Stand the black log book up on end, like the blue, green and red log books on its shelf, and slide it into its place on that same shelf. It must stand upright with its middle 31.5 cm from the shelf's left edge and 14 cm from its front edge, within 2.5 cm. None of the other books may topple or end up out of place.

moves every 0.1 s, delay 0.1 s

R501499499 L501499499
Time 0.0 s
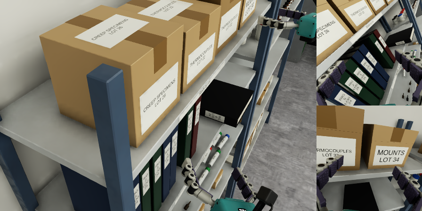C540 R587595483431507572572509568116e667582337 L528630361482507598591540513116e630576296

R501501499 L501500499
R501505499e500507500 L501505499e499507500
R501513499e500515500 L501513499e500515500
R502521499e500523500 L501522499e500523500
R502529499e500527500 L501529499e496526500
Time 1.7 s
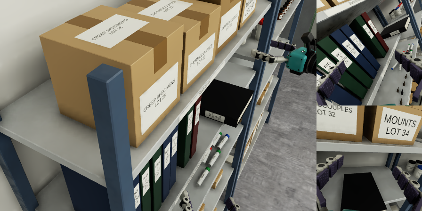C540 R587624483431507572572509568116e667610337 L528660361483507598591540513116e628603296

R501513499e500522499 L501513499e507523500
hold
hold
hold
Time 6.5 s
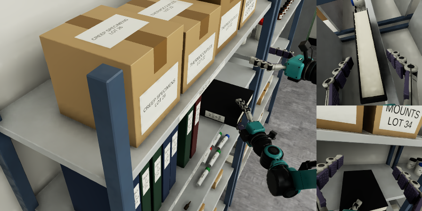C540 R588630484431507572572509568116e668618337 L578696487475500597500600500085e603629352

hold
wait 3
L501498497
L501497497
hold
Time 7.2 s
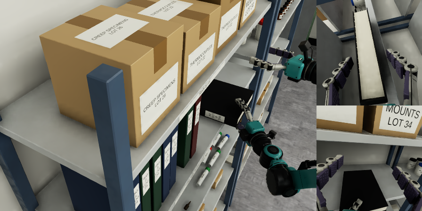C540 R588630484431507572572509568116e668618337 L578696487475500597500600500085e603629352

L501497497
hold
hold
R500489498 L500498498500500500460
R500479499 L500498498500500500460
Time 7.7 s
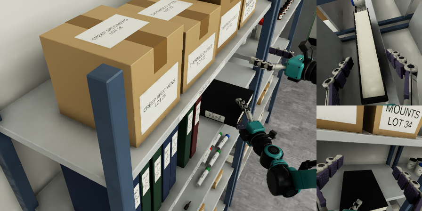C540 R588630484431507572572509568116e668618337 L578696487475500597500600500085e603629352

R500464498 L500498498500500500460
R501453497
R502443495 L501498499501500500460
R503438492 L501498499501500500460
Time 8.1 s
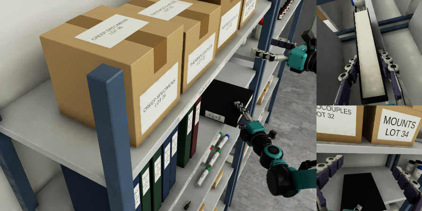C540 R587620484431508572572509568116e668618337 L578696487475500597500600500041e603629352

R504435488 L501498499501500500490
R505435485 L501498499501500500490
R506437482 L501498499501500500490
R507441480 L501496498
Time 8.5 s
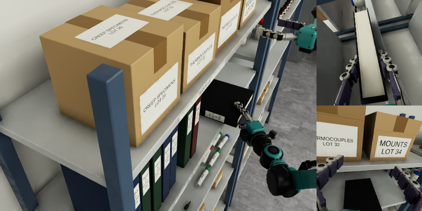C540 R588601481431508572573509568116e668618337 L578696487475500597500600500041e603629352

R507450481 L505490495500497499500
R506461483 L510480491500494497500
R505474487 L516464484500490494500
L520451476500487491500
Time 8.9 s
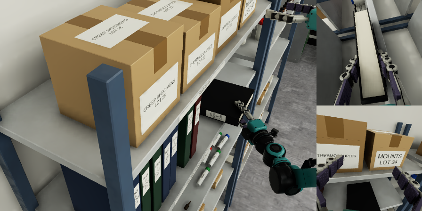C540 R590587477431508572573509568116e668618337 L580694486472503596503600498041e604627350

L522441470499487488500
L521437467498488487500
L519438467498490485500
L517441468498492484500
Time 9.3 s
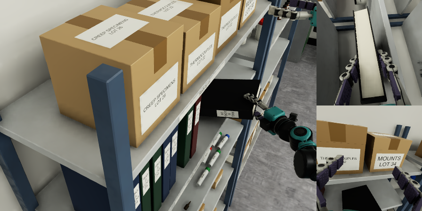C540 R591585475431507572572509568116e668618337 L587678478459516590522597492041e610617333

L516446468498493483500
R500498497 L514450468499493482500
L511453466499492482500
L507455465500492482500
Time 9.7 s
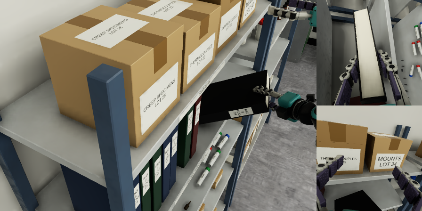C540 R591585475431507572572509568116e668618337 L592663468457534584545588488041e611611315

L501457462500491482500
R501498497 L495459460501490483500
L487461457502489483500
L481464455502487483500
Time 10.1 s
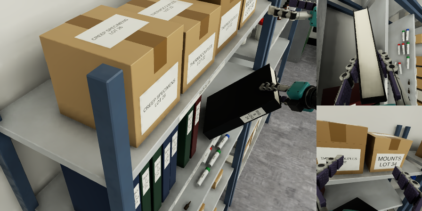C540 R591585475431507572572509568116e668618337 L593651457459548578567574489041e610609302

L477467452503486484500
L474470450503484484500
L474474450504483485500
L476476450504482486500
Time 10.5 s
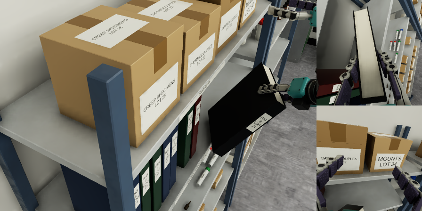C540 R590585475431507572572509569116e668618337 L586643442460558571582557500041e609609291

L480479452505481487500
L483481453505480487500
L487483454506479487500
L488484455506479488500
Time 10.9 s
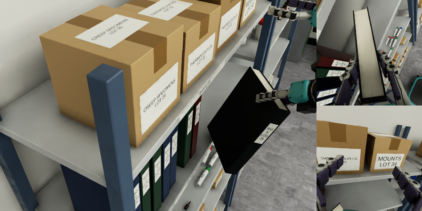C540 R591585475431507572572509568116e667618337 L580638427458564564589541518041e610610282

L489486457507478489500
L487487458507478490500
L485489459507477491500
L482491460507477492500
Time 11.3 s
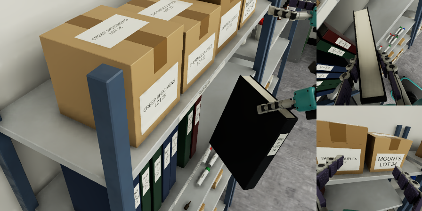C540 R591585475431507572572509568116e667618337 L577635414454568557588526540041e610612274

L478494461507477492500
L475495462507476493500
L472497463507476493500
L469497464507476494500
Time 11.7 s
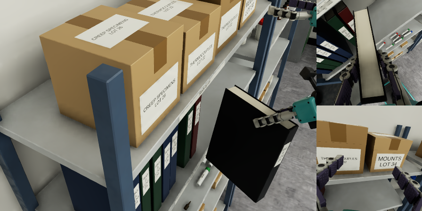C540 R590585475431507572572509568116e668618337 L570634402449571548577514562041e611613269

L466497467507476495500
L464496471507477496500
L467495476506480498500
L473495482505485499500
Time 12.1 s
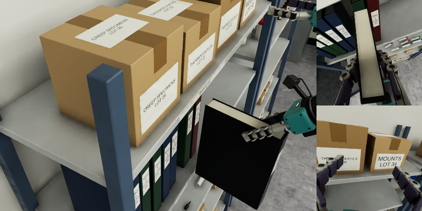C540 R590585475431507572572509568116e667618337 L560635393443572539560504580041e614614266

L483495489504490500500
L492495494
hold
hold
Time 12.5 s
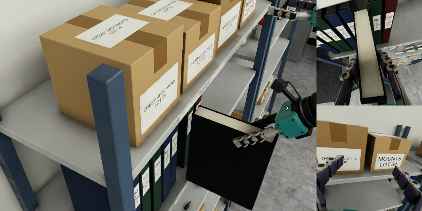C540 R590585475431507572572509568116e668618337 L554635390440572535551500586041e616614267

hold
L501495498502500502500
hold
R502497497
R503496497 L502496498501500502500
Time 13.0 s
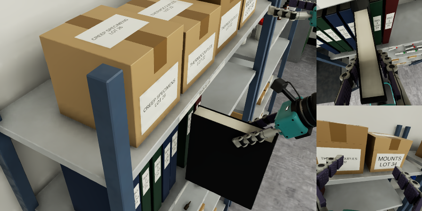C540 R590585475431507572572509568116e668618337 L553634390440571536551500586041e616614267

hold
hold
R502498498
hold
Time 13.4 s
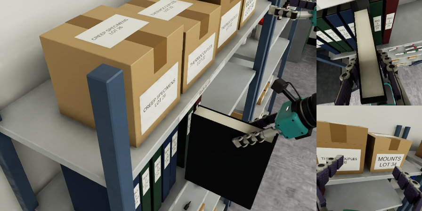C540 R591584474431507572572509568116e667618337 L553634390439571536551500586041e616614267

hold
L493495503500499501500
L483494509
L471495516499499500500
L463496521
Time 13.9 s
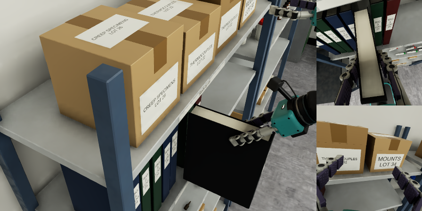C540 R591584474431507572572509568116e667618337 L551634391440572535550500586041e617614269

L460497523
L460497523501499502500
L462497521
L464496519501500502500
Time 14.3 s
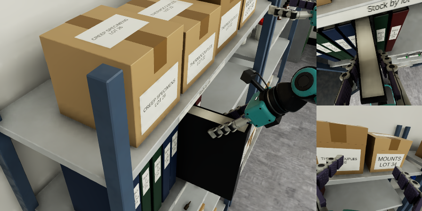C540 R591584475431507572572509568116e667618337 L538635399440573533550501587041e616611280

L466497518501501502500
L468498517
L475501514
L482504510
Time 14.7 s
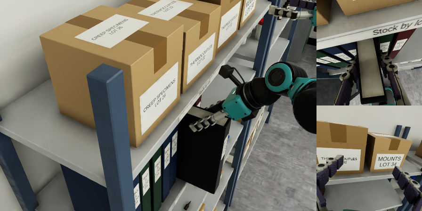C540 R591584474431507572572509568116e667618336 L527635405440573534550501586041e613609289

L491503504
hold
L501497498
hold
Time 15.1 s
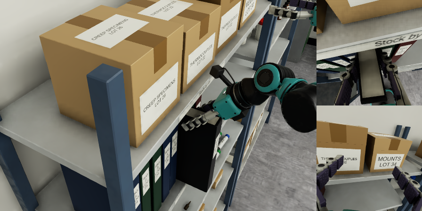C540 R591584474431507572572509568116e667618336 L523637408440572534550501586041e611609293

hold
L501497498501500501500
L500500499500500500529
hold
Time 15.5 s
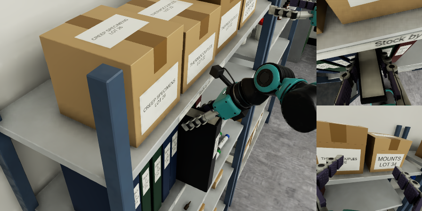C540 R591584474431507572572509568116e667618336 L523637408440572534550501586041e611609293

hold
hold
hold
hold
